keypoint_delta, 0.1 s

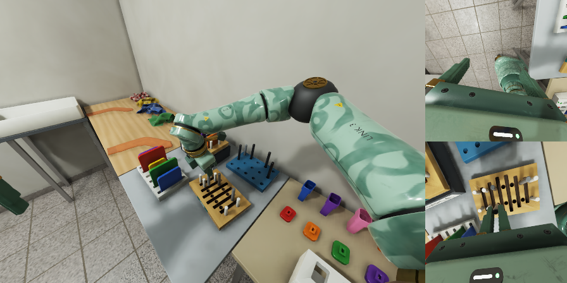R -16 386 359, 24 96 17, 57 0 -82, 11. L -410 246 120, 0 100 -1, 93 0 38, 110. Base. Head -22 35. Camera 529, 0 58 82, 100 0 0

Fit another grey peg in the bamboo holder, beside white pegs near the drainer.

R499523498504501492491501510 L500500500 B500500500 E499500
